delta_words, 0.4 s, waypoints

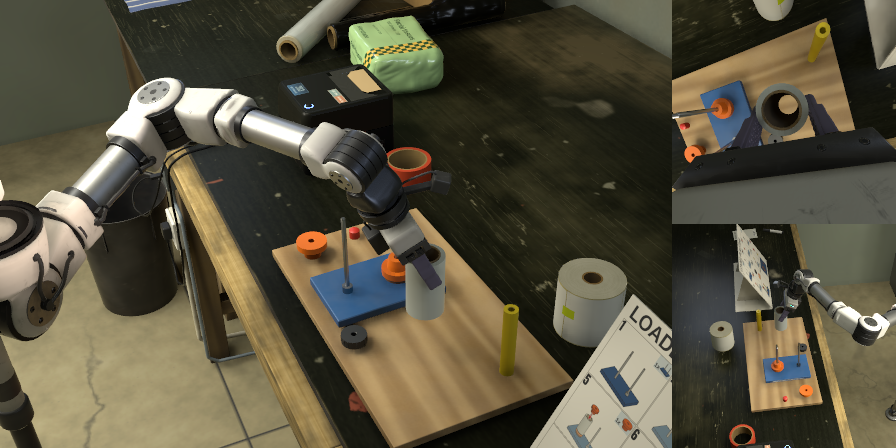R 82 801 1020, 40 90 13, 29 1 -96, 57. Camera 995, -3 57 82, 100 6 0

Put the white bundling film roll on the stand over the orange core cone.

R left 56 up 96 away 126 ccw 5 close 10
